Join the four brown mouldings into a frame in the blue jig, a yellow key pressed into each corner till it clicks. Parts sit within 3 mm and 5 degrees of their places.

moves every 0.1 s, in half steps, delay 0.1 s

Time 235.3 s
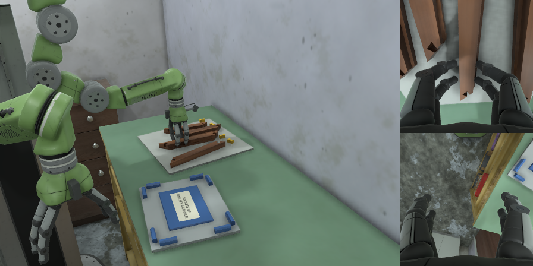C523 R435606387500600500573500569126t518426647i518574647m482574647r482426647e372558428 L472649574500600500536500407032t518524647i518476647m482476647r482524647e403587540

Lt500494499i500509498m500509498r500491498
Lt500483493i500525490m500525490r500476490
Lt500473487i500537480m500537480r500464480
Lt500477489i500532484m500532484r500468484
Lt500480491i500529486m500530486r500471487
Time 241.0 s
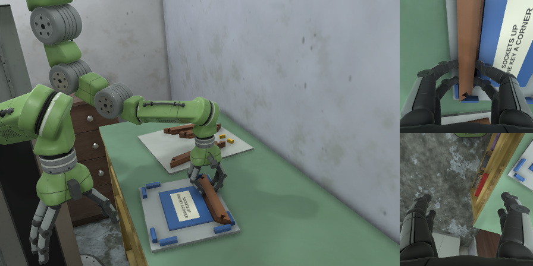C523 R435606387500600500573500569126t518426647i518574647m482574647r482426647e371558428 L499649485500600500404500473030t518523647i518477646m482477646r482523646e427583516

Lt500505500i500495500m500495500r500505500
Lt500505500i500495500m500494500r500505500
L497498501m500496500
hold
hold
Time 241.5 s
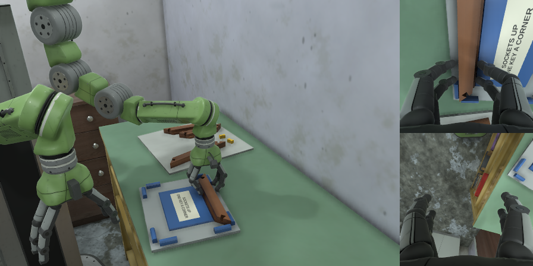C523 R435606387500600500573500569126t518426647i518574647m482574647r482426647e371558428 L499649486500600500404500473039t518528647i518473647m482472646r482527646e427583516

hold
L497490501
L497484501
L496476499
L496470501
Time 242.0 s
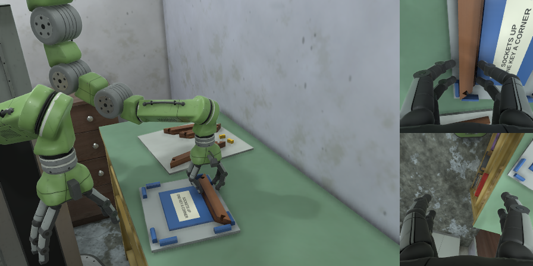C523 R435606387500600500573500569126t518426647i518574647m482574647r482426647e371558428 L499647486500600500404500473040t518528647i518472647m482472646r482528646e427583516

L493464517500494500500t500496499i500506499m500506499r500495499
L491462535500486500500t500499500i500501500m500501500r500499500
L486468556500480500500t500496499i500505499m500505499r500495499
L482476574502474501500t500501501i500498501m500498501r500501501
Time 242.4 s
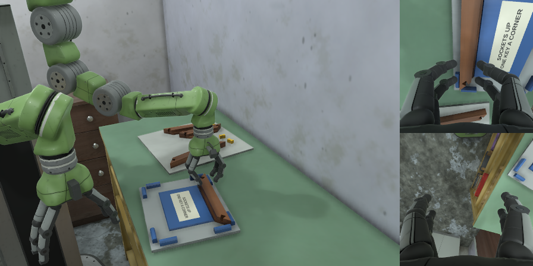C523 R435606387500600500573500569126t518426647i518574647m482574647r482426647e371558428 L498640490501600499406500467036t518526646i518475646m482475646r482526646e424581519

L478488587502468501500
L477494596500464500500
L477500598500464500500i500499500m500499500
L477500598502464501500r500501500
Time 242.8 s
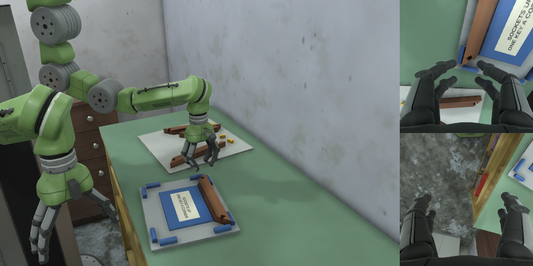C523 R435606387500600500573500569126t518426647i518574647m482574647r482426647e371558428 L494638507501600500414500449038t518527647i518473647m482473647r482526647e419582525

L477498598502464501500
L477498598502462501500
L477498598500462500500
L476500600500464500500
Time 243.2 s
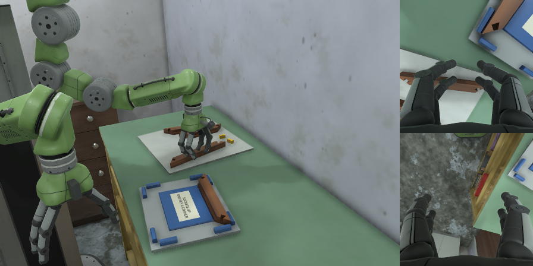C523 R435606387500600500573500569126t518426647i518574647m482574647r482426647e371558428 L490638527501600500431500427038t518527647i518473647m482473647r482527647e413582531

L476498600502464501500
L476498600502464501500
L476498600502464501500
L476498600502464501500
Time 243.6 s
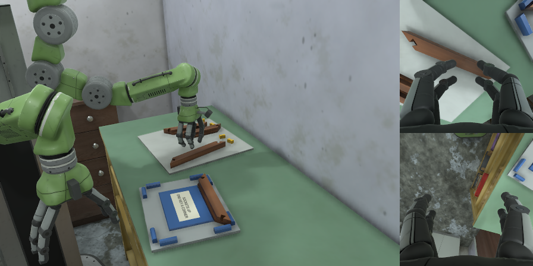C523 R435606387500600500573500569126t518426647i518574647m482574647r482426647e372558428 L485638551500600499456500410038t518527647i518473647m482473647r482527647e409582537

L477498598502462501500
L477498598502462501500
L476498600502464501500
L476498600502464501500
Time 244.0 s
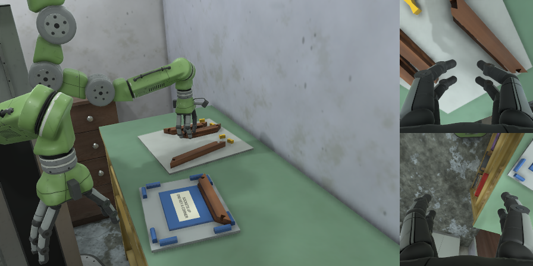C523 R435606387500600500573500569126t518426647i518574647m482574647r482426647e372558428 L481638570500600500479500402038t518527647i518473647m482473647r482527647e409581541

L477498598503464499500
L477498598503464499500
L479500592502466501500
L482502582500470500500
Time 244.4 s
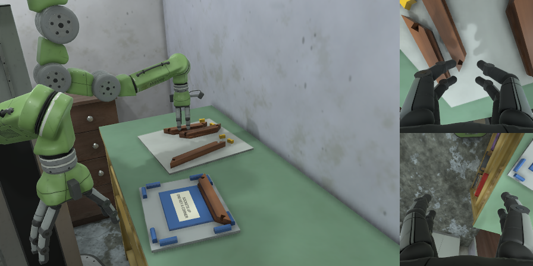C523 R435606387500600500573500569126t518426647i518574647m482574647r482426647e372558428 L476638591500600500505500400038t518527647i518473647m482473647r482527647e412579548

L485510567501474498500
L485516552503480499500
L489516534502488501500
L494512519502494501500
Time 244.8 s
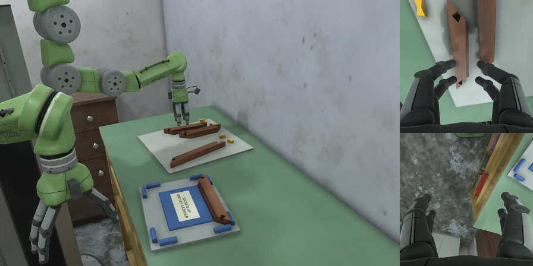C523 R435606387500600500573500569126t518426647i518574647m482574647r482426647e372558428 L473641607500600500526500403038t518527647i518473647m482473647r482527647e415578556

L496506507
hold
hold
hold
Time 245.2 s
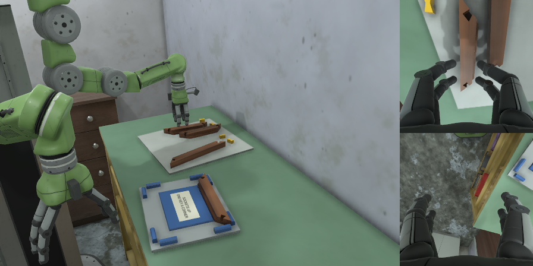C523 R435606387500600500573500569126t518426647i518574647m482574647r482426647e372558428 L473642608500600500527500404038t518527647i518473647m482473647r482527647e415579557

hold
L500514500
L500528500
L498530499
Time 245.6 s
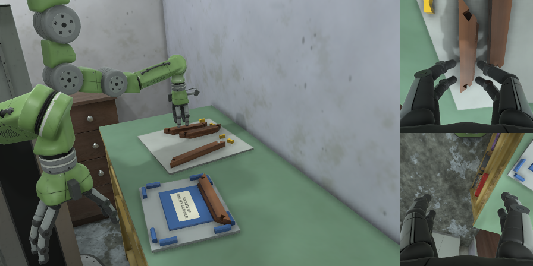C523 R435606387500600500573500569126t518426647i518574647m482574647r482426647e372558428 L473644608500600500527500404038t518527647i518473647m482473647r482527647e415579557

L497522501t500496500i500503500m500503500r500497500
L497516501t500494500i500505500m500505500r500495500
L496510499t500494500i500505500m500505500r500495500
L496504499t500495500i500505500m500505500r500495500
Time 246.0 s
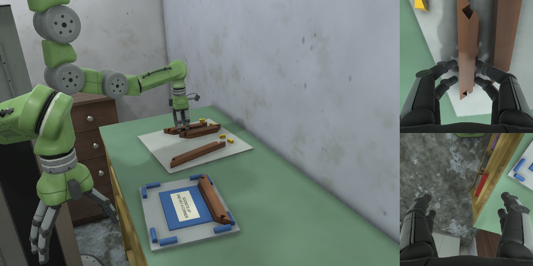C523 R435606387500600500573500569126t518426647i518574647m482574647r482426647e372558428 L473649608500600500527500404030t518523647i518476647m482476647r482524647e415581557

Lt500494498i500507498m500507498r500493498
Lt500486494i500520492m500519492r500481492
Lt500480491i500529487m500528488r500473488
Lt500482493i500526489m500525490r500476490
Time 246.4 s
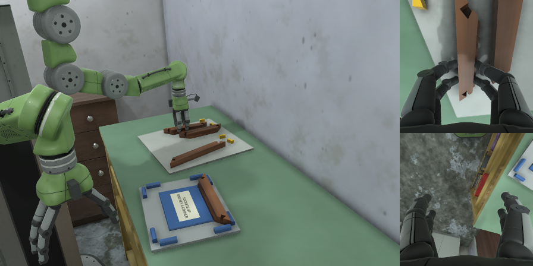C523 R435606387500600500573500569126t518426647i518574647m482574647r482426647e372558428 L473650608500600500527500404025t518520646i518479646m482479646r482520646e415581557

hold
Lt500483493
hold
L498496499
L498488499500498500500
L498478499
L497466501
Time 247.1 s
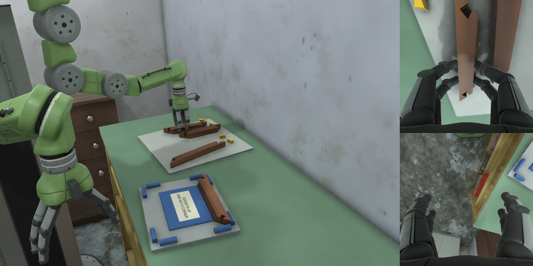C523 R435606387500600500573500569126t518426647i518574647m482574647r482426647e372558428 L473648608500600501528501404025t518519646i518479646m482479646r482520646e415581557

L497458497498502499500
L499454489498506499500
L502460475500514500500
L503476459500522500500
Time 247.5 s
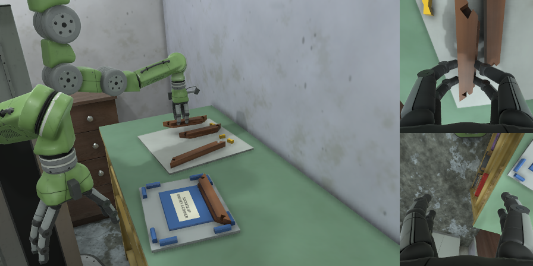C523 R435606387500600500573500569126t518426647i518574647m482574647r482426647e372558428 L473640607500600500525500403025t518519646i518479646m482479646r482520646e415578556

L505488447500528500500
L506496437500534500500
L506498430500538500500
L506498428498540499500
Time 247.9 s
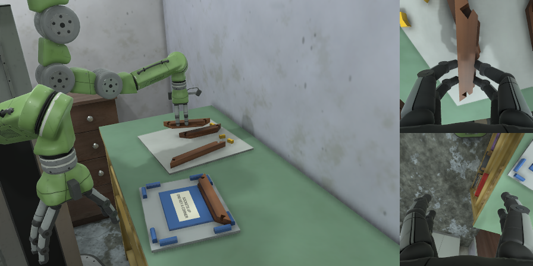C523 R435606387500600500573500569126t518426647i518574647m482574647r482426647e372558428 L475638595500600501503501400025t518519646i518479646m482479646r482520646e412579550

L506498428498540499500
L506500428498540499500
L506498428498540499500
L506498428498538499500e488510477
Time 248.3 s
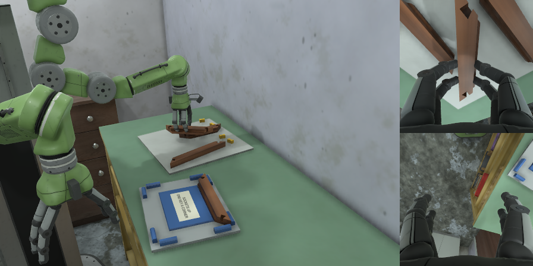C523 R435606387500600500573500569126t518426647i518574647m482574647r482426647e372558428 L477638577500600500470500405025t518519646i518479646m482479646r482520646e408580542

L506498428500538500500e490510478
Re503498499 L507498427500540500500e492508480
L506496428498540499500
L504500428497540501500
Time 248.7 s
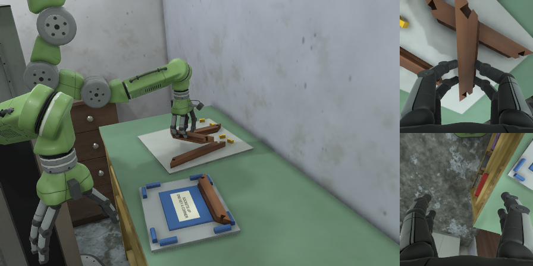C523 R435606387500600500573500569126t518426647i518574647m482574647r482426647e372558428 L479638564500600501447501415025t518519646i518479646m482479646r482520646e406582539

L506498428498540499500
L507498427498538499500
L507498427500538500500
L506498428500540500500
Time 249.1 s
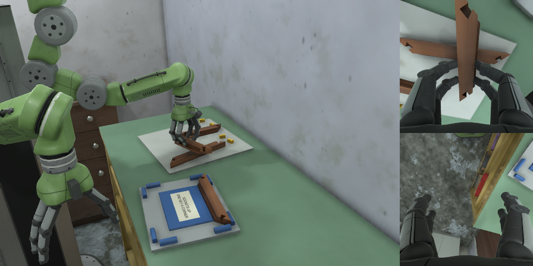C523 R435606387500600500573500569126t518426647i518574647m482574647r482426647e372558428 L481638548500600500425500434025t518519646i518479646m482479646r482520646e404582535

L506498428498540499500
L506498428498540499500
L506498428498540499500
L506498428498540499500
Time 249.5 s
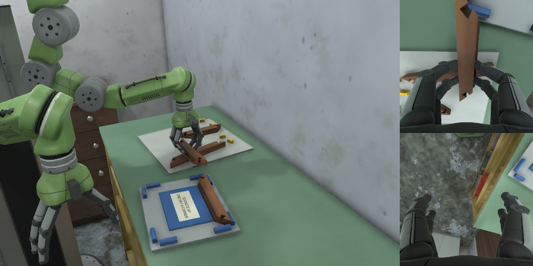C523 R435606387500600500573500569126t518426647i518574647m482574647r482426647e372558428 L483638533500600501409500459025t518519646i518479646m482479646r482520646e405582533

L506498428498538499500
L506498428500538500500
L506496428500540500500
L507496427498540499500
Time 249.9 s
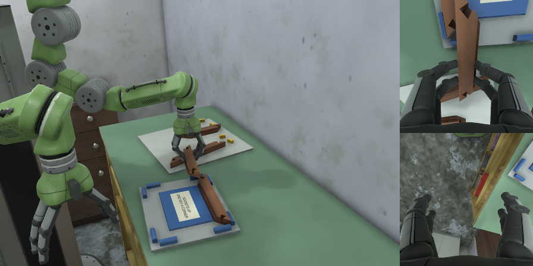C523 R435606387500600500573500569126t518426647i518574647m482574647r482426647e372558428 L485638516500600501400500490025t518519646i518479646m482479646r482520646e409582529

L506498428498540499500
L506498428498540499500
L506498428498538499500
L507496427498538499500
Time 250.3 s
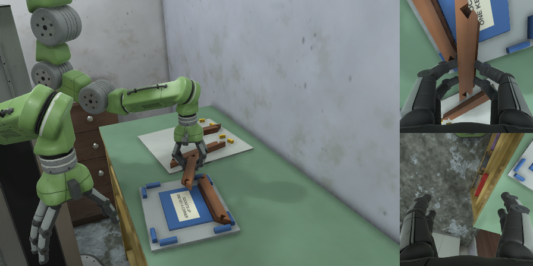C523 R435606387500600500573500569126t518426647i518574647m482574647r482426647e371558428 L487638502500600500401500516025t518519646i518479646m482479646r482520646e412582525

L507496427500540500500
L507496427500540500500
L506498428498540499500
L506498430498540499500
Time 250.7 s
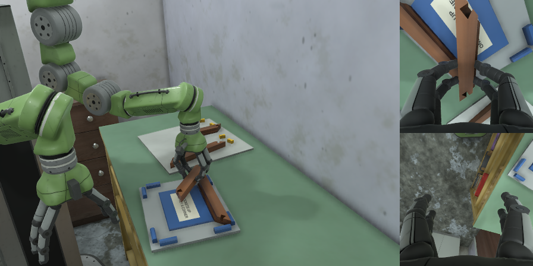C523 R435606387500600500573500569126t518426647i518574647m482574647r482426647e371558428 L489638486500600501410500544025t518519646i518479646m482479646r482520646e418581519

L506496428498538499500
L506496428498538499500
L506496428498540499500
L506498428500540500500
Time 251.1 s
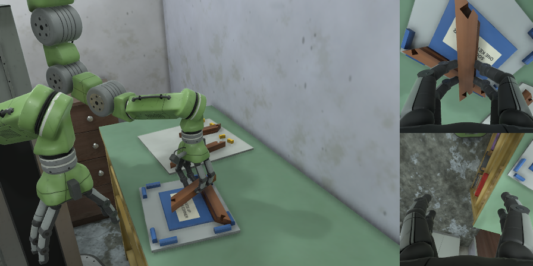C523 R435606387500600500573500569126t518426647i518574647m482574647r482426647e371558428 L491638471500600500426500568025t518519646i518479646m482479646r482520646e423580512

L506498428500538500500
L506496428498540499500
L506496428498540499500
L504496434498536499500
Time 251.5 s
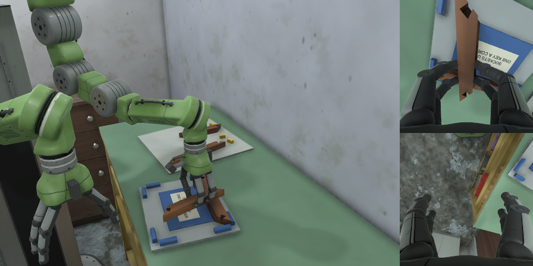C523 R435606387500600500573500569126t518426647i518574647m482574647r482426647e371558428 L493638456499600500449499586025t518519646i518479646m482479646r482520646e429576503

L505498441498532499500
L503504453498526499500
L501510465498520499500
L501512477499514497500
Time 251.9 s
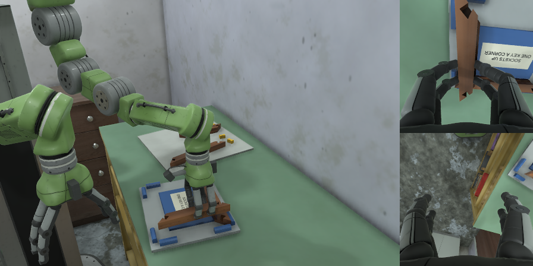C523 R435606387500600500573500569126t518426647i518574647m482574647r482426647e371559429 L494640443499600500471500596025t518519646i518479646m482479646r482520646e435572493

L500510487499508497500
L497504495
L496500501500502500500
hold
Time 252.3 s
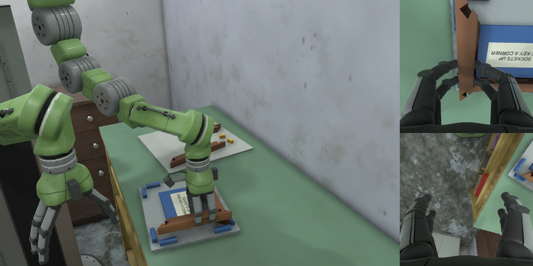C523 R435606387500600500573500569126t518426647i518574647m482574647r482426647e371559429 L494641441500600500475500597025t518519646i518479646m482479646r482520646e435572492

L497498501
hold
hold
L497496501
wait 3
L495504503e503488497
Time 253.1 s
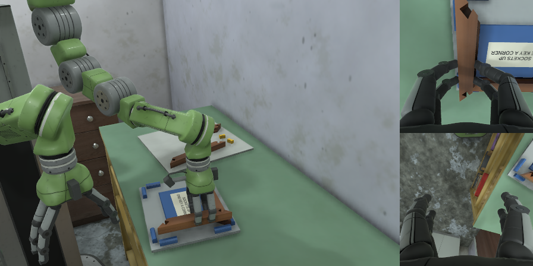C523 R435606387500600500573500569126t518426647i518574647m482574647r482426647e371558429 L495641441500600500475500597025t518519646i518479646m482479646r482520646e436572492

L493510502e501492496
L493512502
L495514503
L497510503
